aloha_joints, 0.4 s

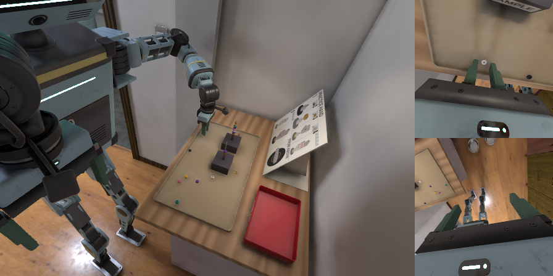R joints 121 42 -74 100 110 -115 64, 416 -221 402, 0 0 -100, 0 -100 0, 110. L joints 105 86 -117 116 78 -67 38, 326 454 37, 0 0 -100, 10 -100 0, 26. Torso joints 497. Base. Camera 655 -287 710, -29 69 -66, 88 46 9
[1.827, 1.500, -2.049, 2.031, 1.369, -1.172, 0.668, 0.24, 2.108, 0.741, -1.285, 1.747, 1.919, -2.004, 1.119, 1.00, 0.497, 0.000, 0.000, 0.000]

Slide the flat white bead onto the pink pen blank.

[1.786, 1.475, -2.066, 2.007, 1.347, -1.118, 0.680, 0.24, 2.108, 0.741, -1.285, 1.748, 1.920, -2.004, 1.120, 1.00, 0.497, 0.000, 0.000, 0.000]
